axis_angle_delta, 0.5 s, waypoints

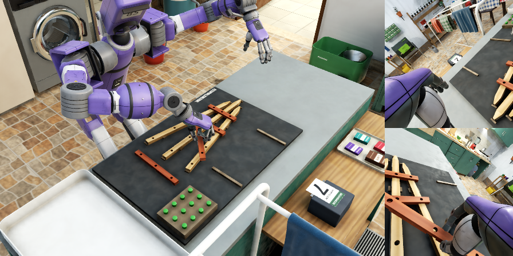R 546 -23 85, 0 0 -100, 68 73 0, 15, tips 15 31 124, 24 61 125, 7 61 125, -10 42 56. L 472 387 229, 0 0 -100, -97 25 0, 96, tips 15 12 123, 21 -106 124, 4 -106 125, -13 -107 122. Base. Camera 1214 -783 1007, -52 55 -65, 73 68 0

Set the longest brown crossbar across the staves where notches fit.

right position: -3.5 -5.5 -0.1; rotation: 0.00 0.00 1.00 33.5; gripper: 0.0; thumb: 0.2 1.8 -0.7; index: -0.2 -1.0 -0.3; middle: -0.1 -1.0 -0.4; ring: 0.0 0.0 0.0
left position: 0.0 0.0 0.0
